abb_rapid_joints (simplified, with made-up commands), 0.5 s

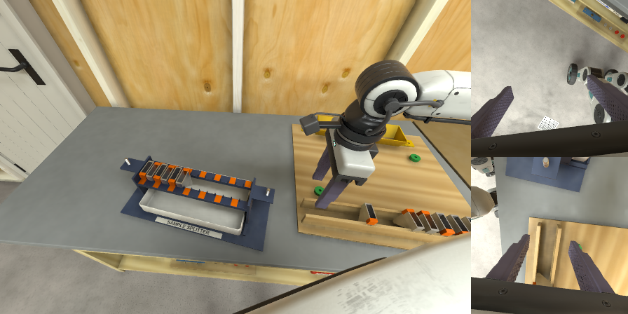R joints 104 76 -103 135 -88 87 -4, 319 -291 146, 0 1 -100, 88 -47 0, 68. L joints 61 133 -52 136 115 -86 26, 180 450 235, 0 0 -100, 29 -96 0, 128. Torso joints 393. Base. Head -17 48. Camera 145 -23 539, 63 -20 -75, -30 -96 0
T_ROB_R: MoveAbsJ [104.1,75.8,-103.5,134.6,-87.5,87.3,-3.6], v10, fine, tool0;
T_ROB_R: g_MoveTo 67.7;
T_ROB_L: MoveAbsJ [60.6,133.1,-52.2,136.2,114.6,-86.2,25.8], v10, fine, tool0;
T_ROB_L: g_MoveTo 128.0;
Set_torso [392.6];
Set_base [0.0,0.0,0.0];
Set_head [-17.2,48.5];

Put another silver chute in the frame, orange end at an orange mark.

T_ROB_R: MoveAbsJ [99.8,102.0,-103.4,135.7,-94.2,89.0,-29.2], v300, fine, tool0;
T_ROB_L: MoveAbsJ [60.5,133.0,-52.1,136.2,114.5,-86.2,25.8], v10, fine, tool0;
Set_head [-17.1,48.5];
